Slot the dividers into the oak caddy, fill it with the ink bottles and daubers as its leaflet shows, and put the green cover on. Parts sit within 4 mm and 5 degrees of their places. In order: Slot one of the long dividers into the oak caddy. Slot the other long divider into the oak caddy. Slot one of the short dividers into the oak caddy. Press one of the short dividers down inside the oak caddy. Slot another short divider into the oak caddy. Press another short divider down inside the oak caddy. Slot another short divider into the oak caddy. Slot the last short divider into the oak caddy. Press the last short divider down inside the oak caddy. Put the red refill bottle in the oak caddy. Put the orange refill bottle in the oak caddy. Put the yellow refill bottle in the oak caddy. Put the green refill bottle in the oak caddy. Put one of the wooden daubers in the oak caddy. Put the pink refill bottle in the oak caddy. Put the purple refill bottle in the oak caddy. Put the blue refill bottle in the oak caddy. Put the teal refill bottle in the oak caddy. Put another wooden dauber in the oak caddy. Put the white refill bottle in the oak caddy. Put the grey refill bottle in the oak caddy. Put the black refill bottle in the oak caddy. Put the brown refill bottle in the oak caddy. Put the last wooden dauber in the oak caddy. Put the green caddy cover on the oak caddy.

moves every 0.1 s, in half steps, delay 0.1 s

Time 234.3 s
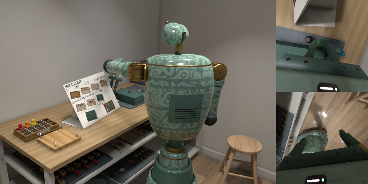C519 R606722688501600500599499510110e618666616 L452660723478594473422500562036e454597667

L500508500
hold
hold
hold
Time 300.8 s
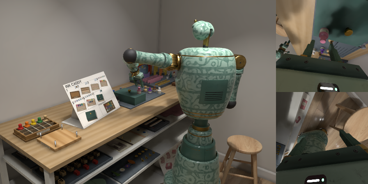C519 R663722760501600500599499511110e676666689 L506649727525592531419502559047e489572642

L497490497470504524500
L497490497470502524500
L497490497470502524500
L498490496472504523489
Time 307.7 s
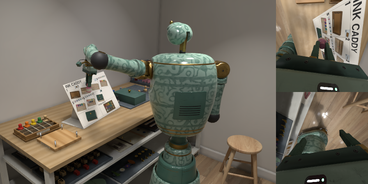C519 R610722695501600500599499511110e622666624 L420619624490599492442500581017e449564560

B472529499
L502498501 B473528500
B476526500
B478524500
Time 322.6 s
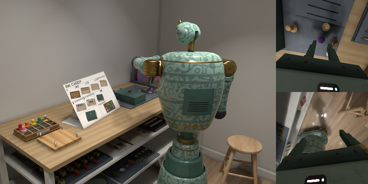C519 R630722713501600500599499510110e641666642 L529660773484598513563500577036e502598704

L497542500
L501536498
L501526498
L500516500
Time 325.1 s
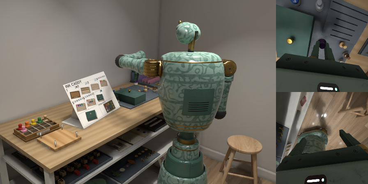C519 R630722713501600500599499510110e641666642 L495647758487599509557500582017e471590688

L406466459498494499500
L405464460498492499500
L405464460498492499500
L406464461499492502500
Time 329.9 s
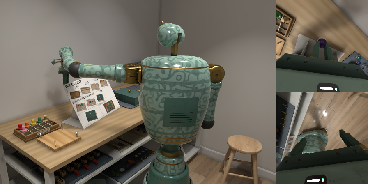C519 R598722675501600500599499510110e610666604 L376628662491600502526500596017e413586597

L464506419500490503500
L458506408500490503500
L454506403500488503500
L454506403500488503500
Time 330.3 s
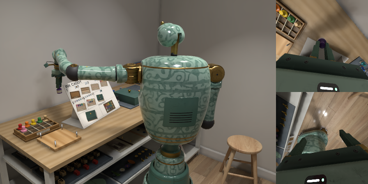C519 R598722675501600500599499510110e610666604 L367629643489599502519500598017e414586583

L456510401500488503500
L457514400500486503500e511508441
L460520399500486503500
L463524402500486503500
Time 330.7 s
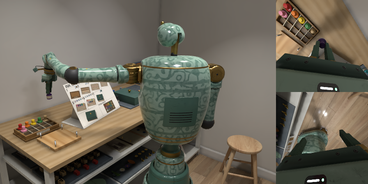C519 R598722675501600500599499510110e610666604 L359632625487599502510500599017e415587573

L461528401499486504500
L463530402500486506500
L464530401500486506500e517514459
L466528402499486504500e513514469
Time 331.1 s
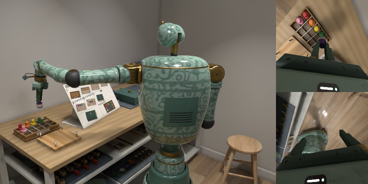C519 R598722675501600500599499510110e610666604 L349639601484599500499500600017e419589561

L469532407499486504500e511512475
L474536420498488506500e510514479
L482542445
L489544470500496503500
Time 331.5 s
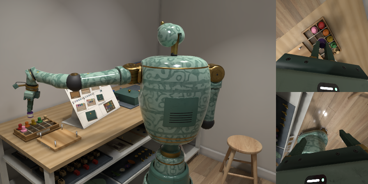C519 R598722675501600500599499510110e610666604 L344647584481598498491501600017e421592557

L495534488
L500522497
L503510500
hold
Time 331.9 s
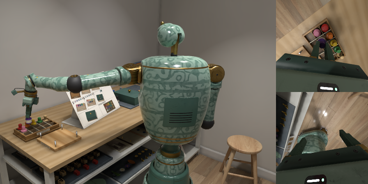C519 R598722675501600500599499510110e610666604 L343653582480598498489500599017e421594557

hold
L500498500
L500500500
L503508503
L505518507
L503530505
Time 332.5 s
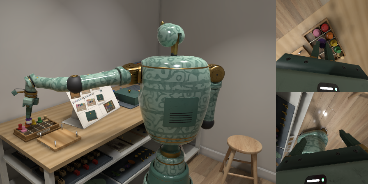C519 R598722675501600500599499510110e610666604 L344655582480598497489500599017e421594557

L503540503
L500538500
L500532500
L502528501
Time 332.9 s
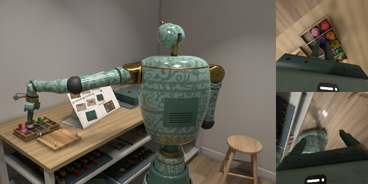C519 R598722675501600500599499510110e610666604 L344663583480598497489500599017e421596559

L501528498
L500522497
L500516500
L502508501
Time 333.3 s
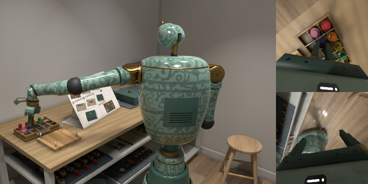C519 R598722675501600500599499510110e610666604 L344668583480598497489500599017e421598560

hold
hold
hold
L500502497500500500510
hold
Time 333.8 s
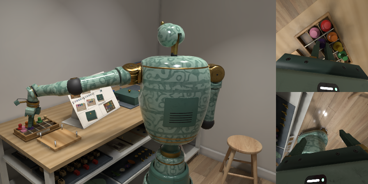C519 R598722675501600500599499510110e610666604 L344669583480598498490500599017e421598560

hold
hold
L502492501
L502482501
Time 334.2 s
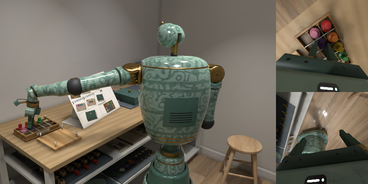C519 R598722675501600500599499510110e610666604 L344669583480598498489500599027e421598560

L502468501
L502452504
L506438524500504500509e500488494
L510432553500508500500
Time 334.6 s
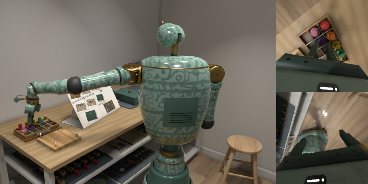C519 R598722675501600500599499510110e610666604 L344661584480598498490500599032e421595558

L514434578499508502500
L518444592499510502500
L522452600500510503500
L522458603502510501500
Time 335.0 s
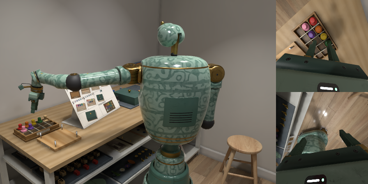C519 R598722675501600500599499510110e610666604 L347648601479598499497501600036e419591562

L523462605502510501500
L526466604500508503500e483494551
L530468603e484496555
L533468602502502501500e487494558
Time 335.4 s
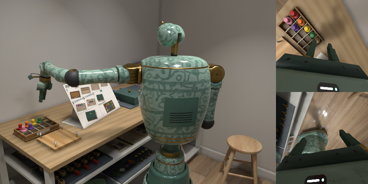C519 R598722675501600500599499510110e610666604 L353640624477597500503500600036e415589573

L537470601500502503500
L543472600500500503500
L548474597500496503500
L555474592502494501500
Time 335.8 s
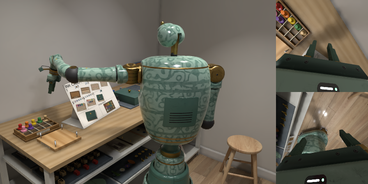C519 R598722675501600500599499510110e610666604 L360634643475597501503500600036e414588583

L559474591500496500500
L562476588500496500500
L564476585
L563476580
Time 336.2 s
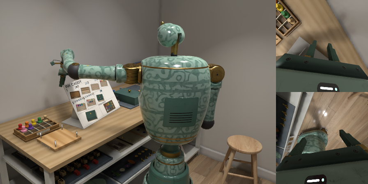C519 R598722675501600500599499510110e610666604 L374628665475597500499500600036e414586600

L556478570e509486558
L548482557e509482548
L534488540500498500500
L522492527
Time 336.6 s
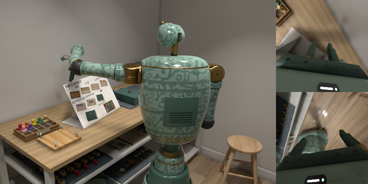C519 R598722675501600500599499510110e610666604 L385624679474597500499500600036e416583611

L511496512
L505498504
hold
hold
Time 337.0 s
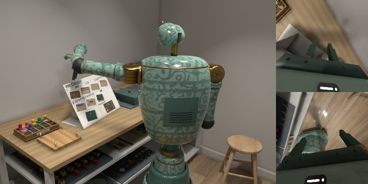C519 R598722675501600500599499510110e610666604 L387624682475597500498500600036e416583612

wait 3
L500500497
hold
hold
L500498500
hold
B501499500
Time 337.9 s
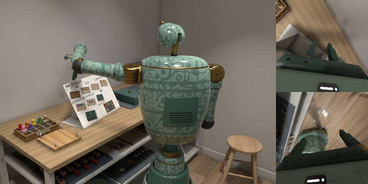C519 R598722675501600500599499510110e610666604 L387624682475597500498500600036e416583612

B505495500
B511489500
B517483499
B521479499
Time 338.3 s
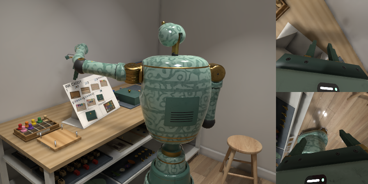C519 R602722679501600500600499510110e614666608 L391624686475597500499500600036e420583617

B524476500
B527473500
B528472499
B527473499
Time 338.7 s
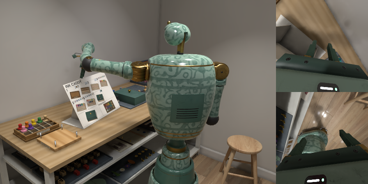C519 R611722690501600500600499510110e621666617 L400624697475597500499500600036e427583626

B526475499
B523478500
B517482500
B512487500
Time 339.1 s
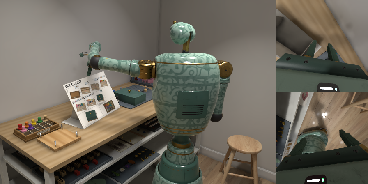C519 R621722702501600500600499510110e632666631 L410624710474597499499500600036e439583640

B507494500
hold
hold
hold
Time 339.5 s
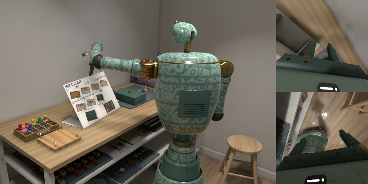C519 R622722704501600500600499510110e634666633 L411624712475597500499500600036e440583642

hold
hold
hold
hold
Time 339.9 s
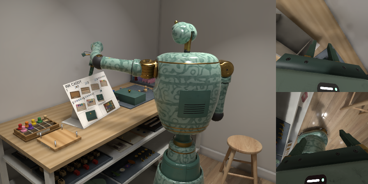C519 R622722704501600500600499510110e634666633 L411624712475597500499500600036e440583642

hold
L502498501
L506500508
L514500517
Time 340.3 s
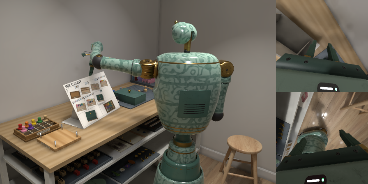C519 R622722704501600500600499510110e634666633 L411624712475597500499500600036e440583642

L525500535500498497500
L538500554501496496500
L552504568501496496500
L561510573500496497500
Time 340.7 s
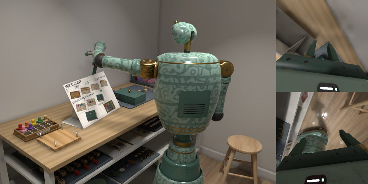C519 R622722704501600500600499510110e634666633 L419624723477597499497500600036e444582653

L566524570500496497500
L572538564501496498500
L574548558502496501500
L572554554500496503500
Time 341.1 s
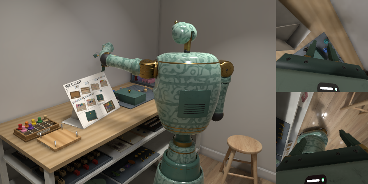C519 R622722704501600500600499510110e634666633 L434632738478598498493500600036e451584666

L568564547500496500500
L561572542501496498500
L551578533503496497500
L539578522501498496500e526530525
